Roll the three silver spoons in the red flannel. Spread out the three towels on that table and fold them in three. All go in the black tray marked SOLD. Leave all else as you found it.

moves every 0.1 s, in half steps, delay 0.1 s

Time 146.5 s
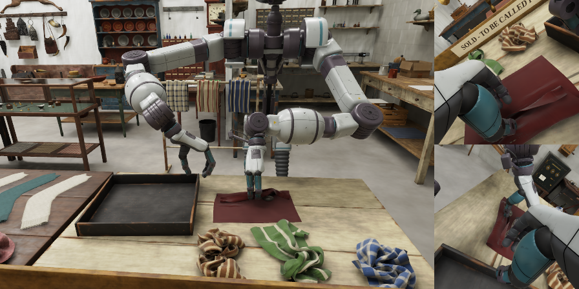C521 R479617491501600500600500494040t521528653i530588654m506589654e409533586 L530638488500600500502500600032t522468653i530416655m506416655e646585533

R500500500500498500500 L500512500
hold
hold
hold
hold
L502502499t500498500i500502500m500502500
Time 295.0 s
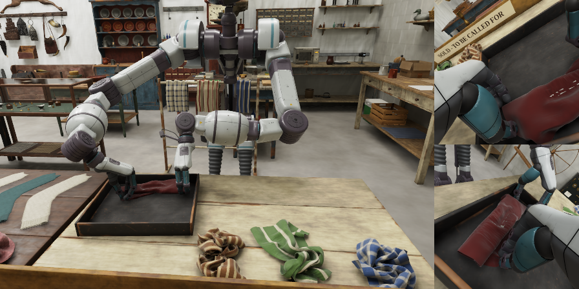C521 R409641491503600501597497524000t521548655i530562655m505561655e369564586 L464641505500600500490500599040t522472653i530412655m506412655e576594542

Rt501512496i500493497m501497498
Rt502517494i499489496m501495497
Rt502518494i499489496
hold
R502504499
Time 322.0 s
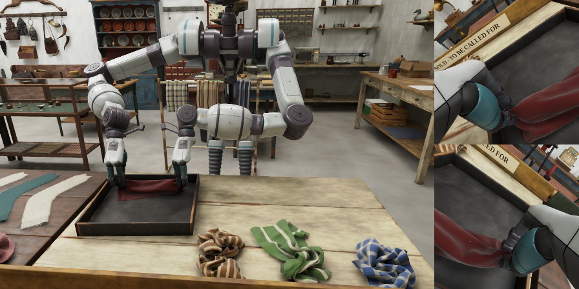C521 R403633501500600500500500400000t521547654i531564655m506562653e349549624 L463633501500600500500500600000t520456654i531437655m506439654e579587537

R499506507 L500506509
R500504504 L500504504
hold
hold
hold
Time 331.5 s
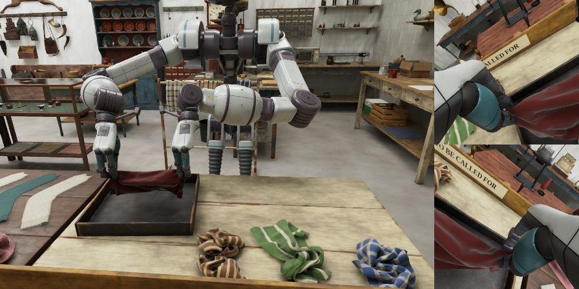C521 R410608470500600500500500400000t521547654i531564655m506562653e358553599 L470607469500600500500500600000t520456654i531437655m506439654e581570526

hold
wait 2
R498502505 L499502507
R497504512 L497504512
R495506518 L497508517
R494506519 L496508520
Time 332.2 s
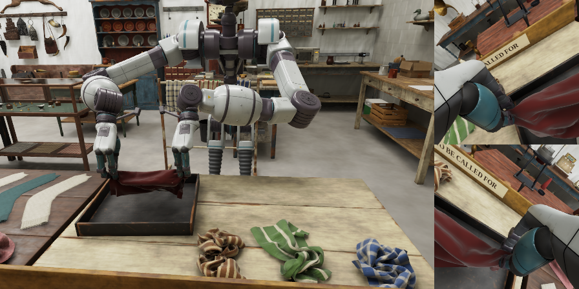C521 R409608471500600500500500400000t521547654i531564655m506562653e357553600 L470608470500600500500500600000t520456654i531437655m506439654e581571526

R493508521 L494508521
R493510523 L493508521
R493510523502500499500 L493508523e499502503
R492510524 L493510526
R493510526 L493510526
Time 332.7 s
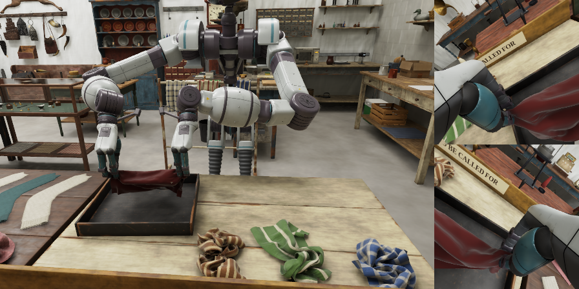C521 R408611477500600500500500400000t521547654i531564655m506562653e355552605 L468610476500600500500500600000t520456654i531437655m506439654e581573528

R493512528 L493514528
R493510526 L494510525
R493510526 L494510525
R495512527 L493512528
R494510525 L495512527
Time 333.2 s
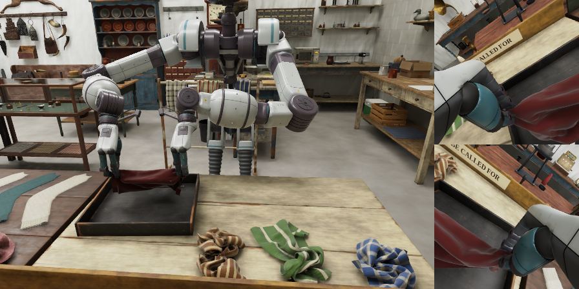C521 R406614484500600500500500400000t521547654i531564655m506562653e352550612 L466613483500600500500500600000t520456654i531437655m506439654e580576529

R494510525 L496510524
R496512524e491486518 L495512522e501504502
R495512522 L495512522
R497510521 L497510521
R498514523 L497514521
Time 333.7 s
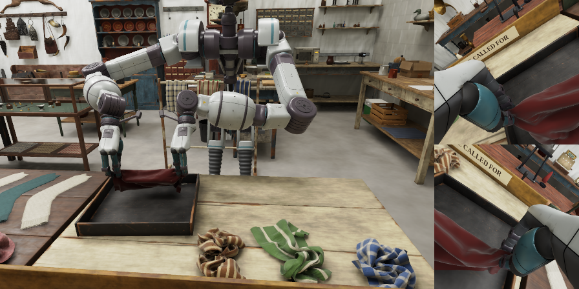C521 R405617490500600500500500400000t521547654i531564655m506562653e350547617 L465617490500600500500500600000t520456654i531437655m506439654e579578531

R497514521 L498514523
R498514523 L498514523
R498514523 L496514524
R498514523 L498516523
R496516524 L498516523
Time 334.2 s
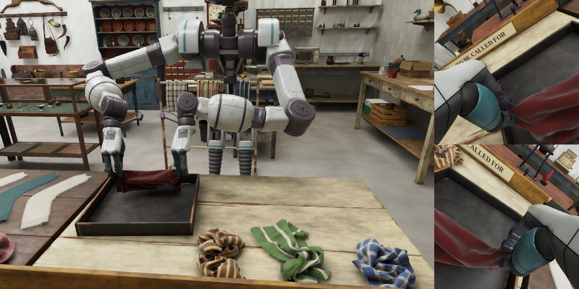C521 R404621496500600500500500400000t521547654i531564655m506562653e349546622 L464620496500600500500500600000t520456654i531437655m506439654e579582533

R498516523 L499514521
R499514521 L497512521
R499514521 L499514521e502504504
R498512519 L498514519
R499510516 L499512516
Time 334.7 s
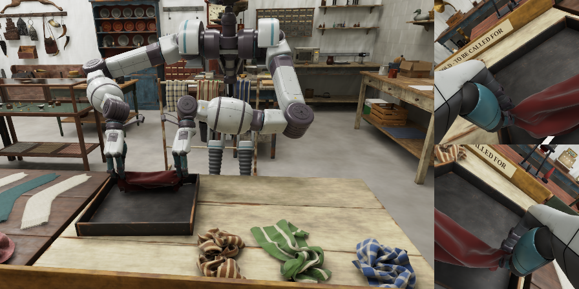C521 R404625502500600500500500400000t521547654i531564655m506562653e347544626 L464625502500600500500500600000t520456654i531437655m506439654e579584535

R499512516 L499510516
R498510514 L500508513
R498506510 L498506510
L499504507
R501500502 L501502502
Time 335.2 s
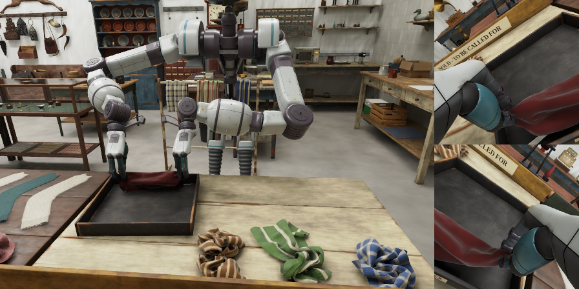C521 R403627506500600500500500400000t521547654i531564655m506562653e347543629 L464627505500600500500500600000t520456654i531437655m506439654e579586536

hold
R500500500
hold
R499500498 L499500498
R500502491 L500502491
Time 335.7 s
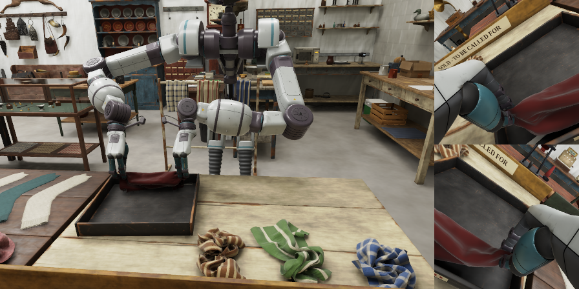C521 R403628506500600500500500400000t521547654i531564655m506562653e347543629 L464627506500600500500500600000t520456654i531437655m506439654e579586537

R499504485 L499504485
R500504482 L500504482
R501504479 L501504479
R500504478 L500504478
R500504478 L502504477
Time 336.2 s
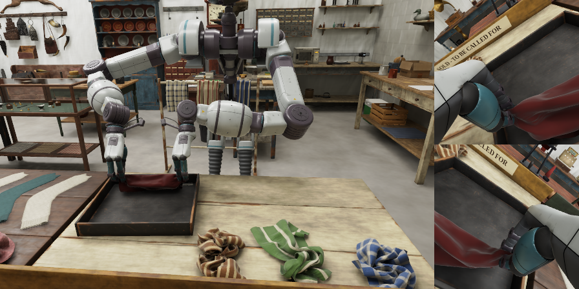C521 R403629502500600500500500400000t521547654i531564655m506562653e348546626 L464629501500600500500500600000t520456654i531437655m506439654e579586536

R499506476 L501504475e503490492
R501506475 L501506475
R500506473 L500506473
R500506473498500501500 L501506475
R501506475 L499506476
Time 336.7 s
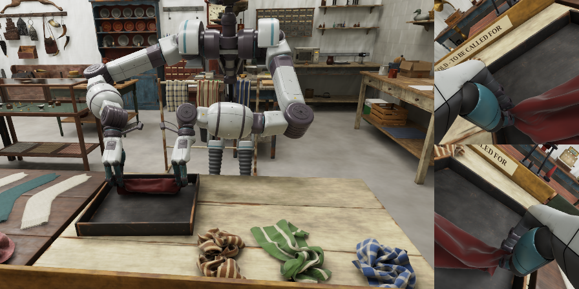C521 R403630495500600501500501400000t521547654i531564655m506562653e350550621 L464630495500600501500499600000t520456654i531437655m506439654e579585535

R499506476 L499508476
R502508477 L499508476
R500508478e506506481 L500508478
R501508479 L499508480
R498508479 L499510480
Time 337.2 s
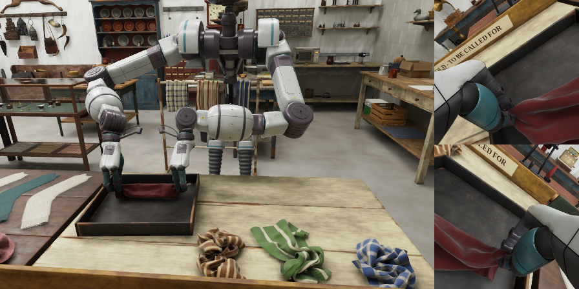C521 R403632489500600500500500400000t521547654i531564655m506562653e352554616 L464632489500600501500499600000t520456654i531437655m506439654e578584535

R500510482 L499510480
R500512482 L498512483e498494496
R500514482 L498514483
R500516482 L498516481
R500516482 L500518482
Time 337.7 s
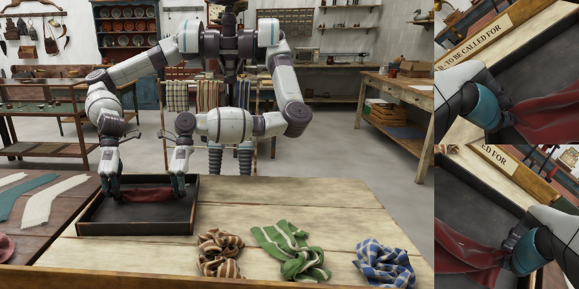C521 R403635484500600500500500400000t521547654i531564655m506562653e355556612 L463635484500600500500500600000t520456654i531437655m506439654e577583534

R501514484 L498516483
R500514487 L499514485
R500512487 L500512487
R501510488 L500510491
R501508493 L499508494
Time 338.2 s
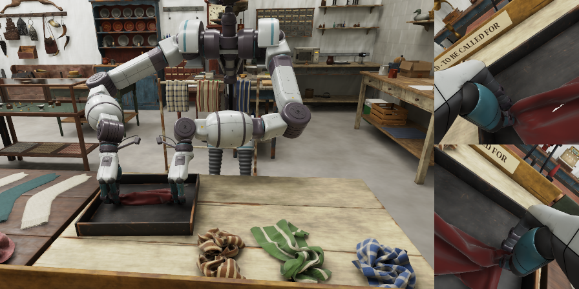C521 R403639479500600500500500400000t521547654i531564655m506562653e357560609 L463640479500600501500499600000t520456654i531437655m506439654e576584534

hold
hold
hold
Rt502519493
Rt501511496i498493498m500503500 Lt502485495i499506497m500498499
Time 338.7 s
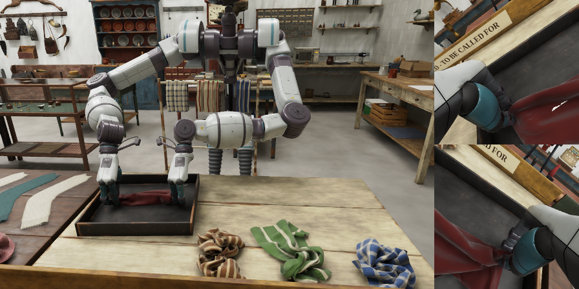C521 R403640479500600500500500400000t521547654i531564655m506562653e357560608 L463641478500600500500500600000t520456654i531437655m506439654e576584535

Rt501494499i499511501m500514501 Lt501503498i499486502m499483501
Rt500480500i499524500m500521501 Lt501517499i499477501m500477500
Rt501477500i500526499m500525501 Lt502520499i499472499
Rm500516500 Lm500484500
Rt500493500m500509500 Lt500507500i500490498
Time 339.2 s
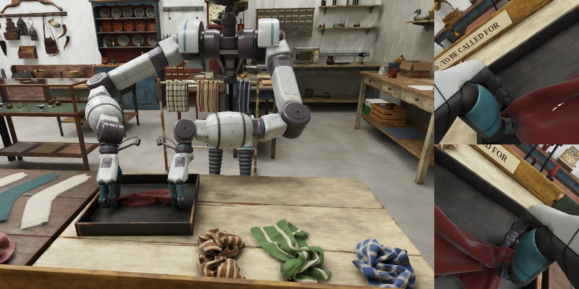C521 R403640479500600500500500400037t521529653i530586655m506585655e357561608 L463641478500600500500500600035t522471653i529415656m506417654e576584535

hold
hold
hold
hold
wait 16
R500496500 L500496500
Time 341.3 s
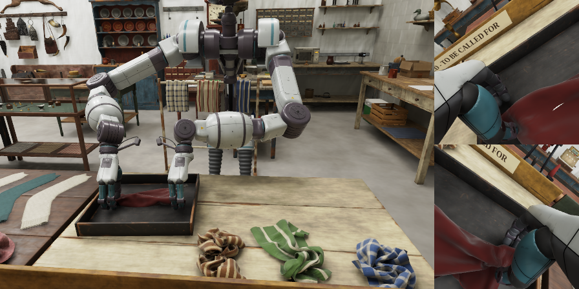C521 R403640479500600500500500400046t521525653i530591655m506590654e357560608 L463641478500600500500500600046t521475653i529409655m506409655e576584535

R500490500 L500490500
R498480501 L502478499
R498472501 L504472498
R498466501 L504466498e507482488
R500464500 L504462500
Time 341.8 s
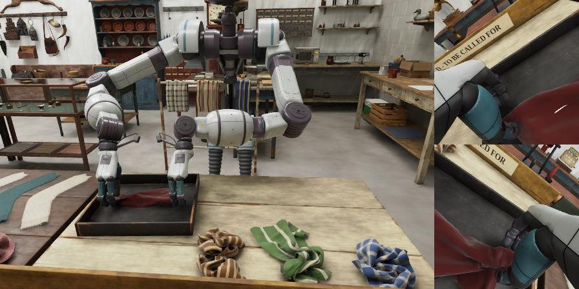C521 R403636479500600500500500400046t521525653i530591655m506590654e357559608 L463636478500600500500500600046t521475653i529409655m506409655e576583534

R500464500 L504460500
R498466501 L503464501
R498470501 L502468499
R498476501 L502474499
R501488502 L502486499
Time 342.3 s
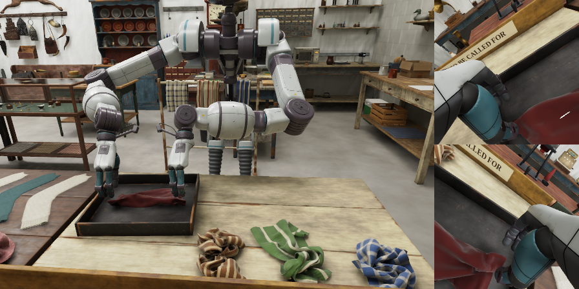C521 R403627479500600500500500400046t521525653i530591655m506590654e355555609 L464627478500600500500500600046t521475653i529409655m506409655e577579531

R500496500 L500496500
hold
hold
R502502504500508500500t500503500i500498500m500499500 L512494503500508500500
R503504507500516500500t500502500i500499500 L526490507500514500500e543486497
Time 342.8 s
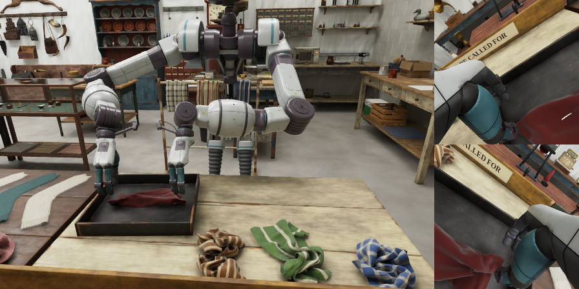C521 R403625479500600500500500400046t521525653i530591655m506590654e355555609 L464625478500600500500500600046t521475653i529409655m506409655e577579531

R506504508500520500500t500507499i500496499m500498499 L537486508500518500500
R506502508500522500500t500501500i500498500m500499500e504504498 L543484510500522500500
R506504508500526500500t500502500 L547482510500524500500
R504506509500528500500t500507499i500496500m500498500 L548480512501526502500
R506510513501530502500t500500501i500499500m500498500 L551482513503526501500
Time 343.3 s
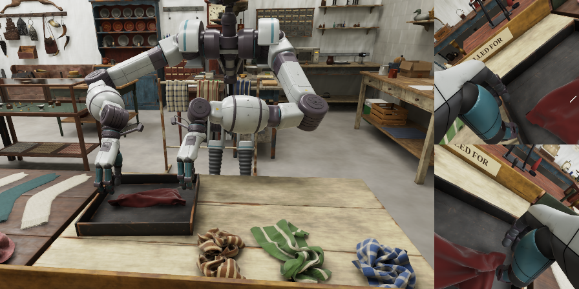C521 R404626481500600500480500402039t521529653i530588655m506589654e355556609 L474621481500600499518501598046t521475653i530409655m506409655e592574531

R506506513501532502500t500499500 L550482511502526499500
R506506513500534500500 L547482510500528500500
R507510514500534500500t500498500 L545486511500528500500
R507510514501534502500 L545488511503528501500e566470512
R506506513501536502500 L543490510503528501500e564468513
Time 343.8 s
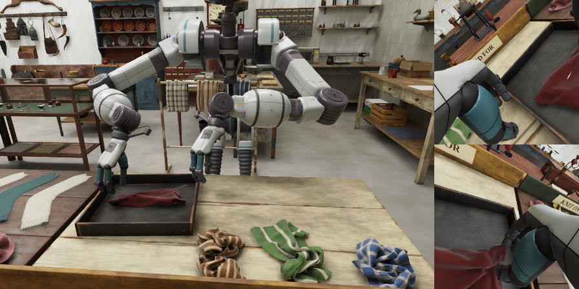C521 R405628484501600500455500411037t521529653i530587654m506587654e358562608 L486617484500600499540501592046t521475653i530409655m506409655e611569535

R508508512501536502500 L544492512501530502500
R506508513501536502500e518520478 L544492512500534500500
R509508514501534502500 L545492511502534499500
R506506513501534502500 L545492511502534499500
R506508513503534501500 L545494514503536501500
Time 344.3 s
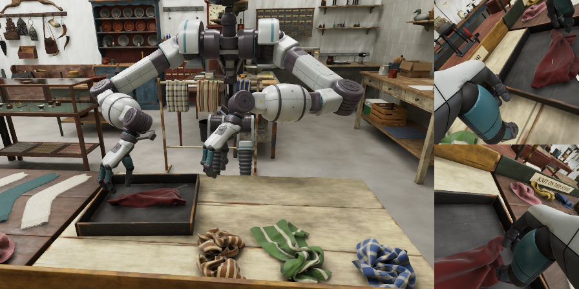C521 R407630488501600499425500433038t521529653i530587654m506587654e363568604 L499614487500600499567500574046t521475653i530409655m506409655e628561539

R505508511503532501500 L542494513503536501500
R507508510501528502500 L541492511502532499500
R505508511501526502500 L538494510502530499500
R505506511503526501500 L534496510503530501500e530472512
R503504507501524502500 L530496508503526501500e525474510
